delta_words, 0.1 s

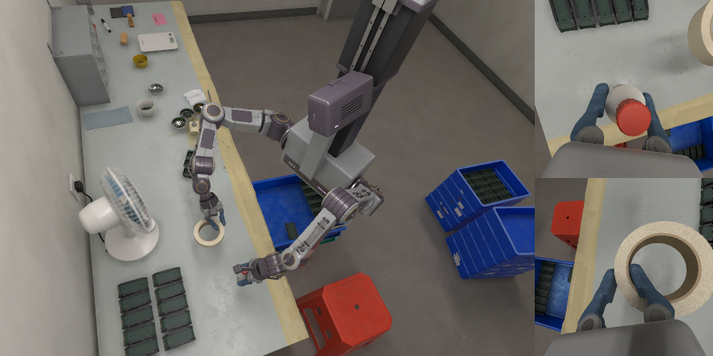R -36 1130 518, 40 76 -51, -79 0 -62, 15. L 63 1111 325, -49 87 5, 10 0 99, 41. Base. Camera 1296, 11 83 55, 99 -13 0

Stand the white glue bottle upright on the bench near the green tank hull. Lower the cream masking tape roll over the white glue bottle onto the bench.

R away 1 tipaway 0 close 14 L away 1 tipaway 0 close 9 B500499500
